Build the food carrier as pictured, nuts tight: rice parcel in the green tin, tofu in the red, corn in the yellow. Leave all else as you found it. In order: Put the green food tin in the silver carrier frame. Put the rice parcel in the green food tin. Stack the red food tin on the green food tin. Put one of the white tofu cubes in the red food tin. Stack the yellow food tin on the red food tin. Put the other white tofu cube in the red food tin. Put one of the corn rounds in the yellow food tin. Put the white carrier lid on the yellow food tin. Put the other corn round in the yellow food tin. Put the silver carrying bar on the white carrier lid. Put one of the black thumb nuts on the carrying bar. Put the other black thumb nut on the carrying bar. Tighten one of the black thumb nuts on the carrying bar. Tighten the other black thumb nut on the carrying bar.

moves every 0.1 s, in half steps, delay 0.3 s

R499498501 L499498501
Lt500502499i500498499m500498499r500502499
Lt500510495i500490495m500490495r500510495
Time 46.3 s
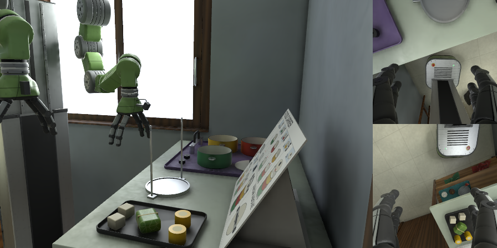C511 R401541429500600500560500580126t518426647i518574647m482574647r482426647e353505483 L455561505500600500440500420126t518574647i518426647m482426647r482574647e409514565

L499500501t500519488i500480489m500480489r500520489
Lt500522483i500476484m500476484r500524484
Lt500517485i500481486m500481486r500519486
hold
Li500495496m500495496r500505496
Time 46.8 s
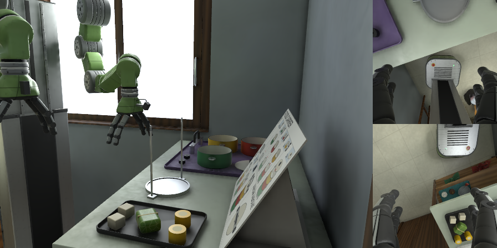C511 R401541429500600500560500580126t518426647i518574647m482574647r482426647e353505483 L455561505500600500440500420126t518588638i518412640m482412640r482588640e409514565

Lt500502499
hold
B504503505
B514511519
B527521537
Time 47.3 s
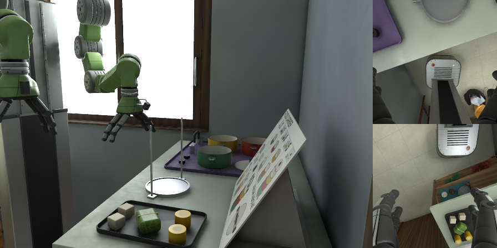C511 R401541429500600500560500580126t518426647i518574647m482574647r482426647e353505483 L455561505500600500440500420126t518601627i518398629m482398629r482602629e409514565

B537530551
B541533556
B539532554
B531526543
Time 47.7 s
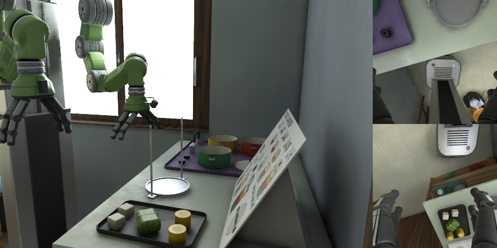C511 R415540432501600500554499584126t518426647i518574647m482574647r482426647e362505483 L464560512501600500446501416126t518601627i518398629m482398629r482602629e414514568

B519516527
hold
hold
hold
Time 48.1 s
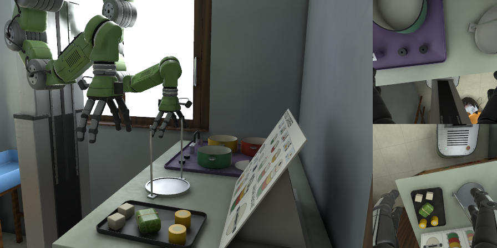C511 R453541443499600500541501591126t518426647i518574647m482574647r482426647e391505485 L491562528499600500459499409126t518601627i518398629m482398629r482602629e429514576

hold
hold
hold
hold
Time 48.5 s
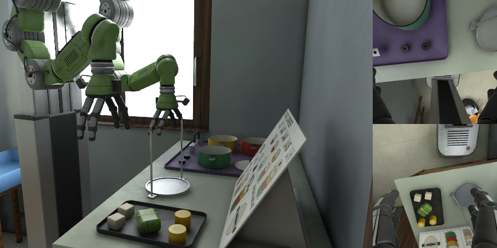C511 R449540443501600500541500591126t518426647i518574647m482574647r482426647e393505486 L486560529501600500459500409126t518601627i518398629m482398629r482602629e430514578

hold
hold
hold
R510508485500510500500t500502500i500498500m500498500r500502500 L528490501500480500500t500497502i500503502m500503502r500497502
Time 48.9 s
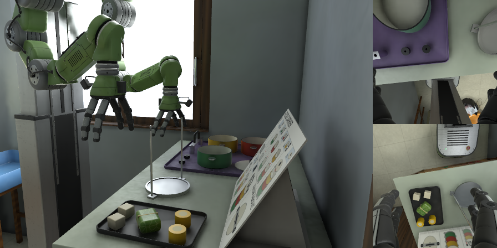C511 R453541443499600500541500591126t518426647i518574647m482574647r482426647e394505485 L489561529500600500459500409126t518601627i518398629m482398629r482602629e431514578

R528518471500522500500t500508500i500492500m500492500r500508500e531508477 L568482505500458500500t500492507i500509506m500509506r500491506
R540522463500528500500t500512500i500488500m500488500r500512500e533504474 L610474507500434500500t500488510i500513509m500513509r500487509
R542526460500532500500t500511500i500489500m500489500r500511500e536506472 L634472509500420500500t500489509i500513508m500513508r500487508e551494469
R551532447500542500500t500508500i500489500m500489500r500511500 L645470512500412500500t500494505i500510507m500510507r500490507
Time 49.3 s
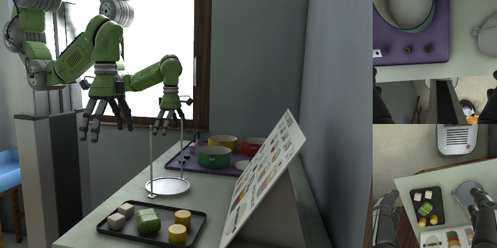C511 R453542441500600500545500589126t518428647i518572647m482572647r482428647e395505485 L492560529500600500468500405126t518600628i518399630m482399630r482601630e432514577

R563540433499552499500t500506500i500489500m500489500r500511500 L640472515501414501500t500495504i500506504m500506504r500493504
R575548419499562499500t500505500i500489500m500489500r500511500e573512437 L614476511501428499500t500498501i500503502m500503502r500497502e569482477
R579550415499566499500t500505500i500489500m500489500r500511500 L582484509500446497500t500494503i500509504m500509504r500492504
R566542427497558497500t500507500i500489500m500489500r500511500 L542490504501470499500t500498501i500501500m500501500r500499500
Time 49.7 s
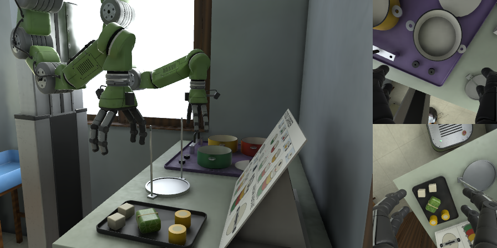C511 R463548431499600501567500574100t518441647i518557647m482557647r482443647e403507478 L519554531499600500523500403126t518588638i518413639m482413639r482587639e450511567

R547528448497542497500t500508500i500489500m500489500r500511500 L514492503t500499501
R522514474497522497500t500509500i500496500m500496500r500504500
R504502493t500509500i500496500m500496500r500504500
Rt500509500 Lr500501500
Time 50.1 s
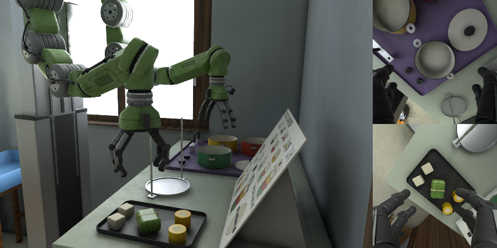C511 R478558415499600501591500541079t518449647i518544647m482544647r482456647e419508465 L535552533499600500554501416126t518584641i518419642m482419642r482582642e465506563

Rt500499499i500494499m500494499r500506499
Rt500502500i500491499m500491499r500509499
Ri500499500m500499500r500501500
R500504500t500508499i500496499m500496499r500504499 L500504500
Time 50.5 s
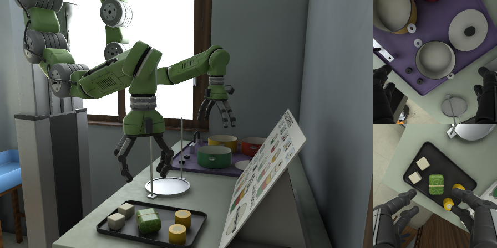C511 R480559413500600500594500535063t518460647i518539647m482539647r482461647e421508462 L534551533500600500553500415126t518584641i518416640m482416640r482584640e465506563

R499516501t500502499i500504500m500504500r500496500e503514497 L497516500e504528499
R499532501i500504500m500504500r500496500e503532497 L496534501e504546499
R497546503t500498501e503548497 L497548503e504556499
R499548501e503552497 L500550503e503552500
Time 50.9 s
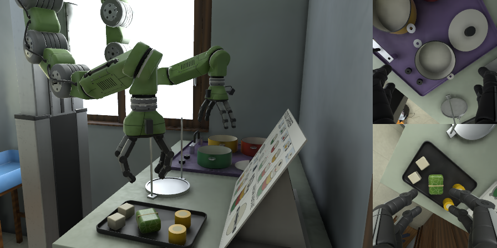C511 R480560413500600500594500535054t518463646i518534646m482534646r482466646e421508462 L534552533500600501553501415126t518584641i518416640m482416640r482584641e465506563

R499546501e503548497 L499546501e503548500
R500534500e503536497 L499534501e503536500
R499516501e503516497 L499516501e501516499
Re501502499 Le503502500
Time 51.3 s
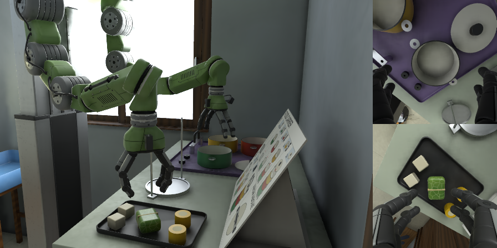C511 R480570413500600500594500535060t518462647i518538646m482538646r482462646e421517462 L534562533500600500553500415126t518584641i518416640m482416640r482584641e465517563

hold
hold
R499500501
L499502501
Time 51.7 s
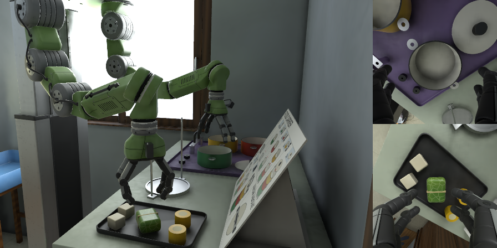C511 R480573413500600500594500535060t518462647i518538646m482538646r482462646e421521462 L534565533500600500553500415126t518584641i518416640m482416640r482584641e465521563

L497520500
L494542497
L494560497
L496564498499500499500
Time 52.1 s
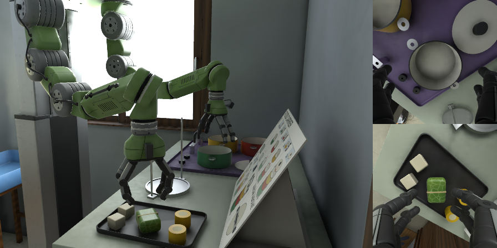C511 R480573413500600500594500535060t518462647i518538646m482538646r482462646e421521462 L534566533500600500553500415126t518584641i518416640m482416640r482584641e465521563

L499556501
L499540501t500498501r500498501
L499522501t500492505i500506504m500505504r500493505
Lt500488506i500510506m500510506r500488506
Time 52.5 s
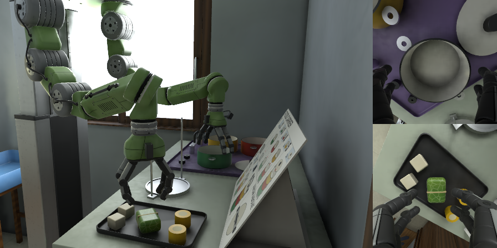C511 R480573413500600500594500535060t518462647i518538646m482538646r482462646e421521462 L533578532500600500553500415126t518584641i518416640m482416640r482584641e464525563

Lt500489505i500511506m500511506r500488505
Lt500492501i500511503m500513503r500487502
Lt500497500i500513504m500513504r500488504
Lt500483504i500533507m500532507r500468507
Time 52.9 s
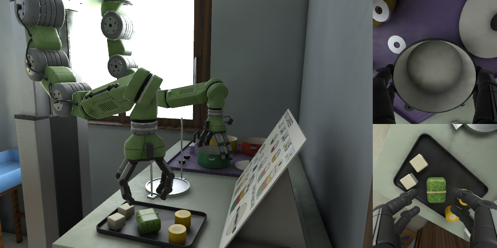C511 R480573413500600500594500535060t518462647i518538646m482538646r482462646e421521462 L534582532500600500553500415126t518575646i518422644m482422644r482577645e463527564

Lt500468506i500551506m500551506r500447506
Lt500467506i500551505m500551505r500445505
L499482501500502500500i500551505
L499460501500506500500r500447504
L497422497500512500500r500448504
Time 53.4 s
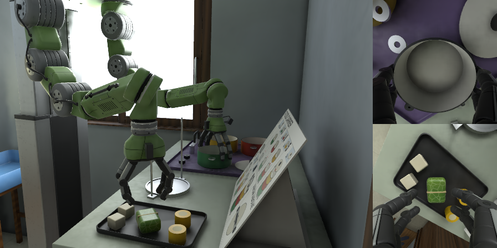C511 R480573413500600500594500535060t518462647i518538646m482538646r482462646e421521462 L534582532500600500553500415126t519573645i518426645m482427646r482573646e463527564

L496388490500516500500
L494364470500520500500
L489354447500524500500
L484350430499524501500
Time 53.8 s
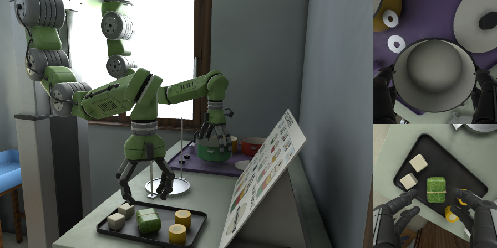C511 R480573413500600500594500535060t518462647i518538646m482538646r482462646e421521462 L533572532500600500548500412126t519573646i518426645m482427645r482572646e463525563

L482350422499524501500
L468366410501522501500
L451386398500520500500
Re501502499 L429426383500514500500e481408450
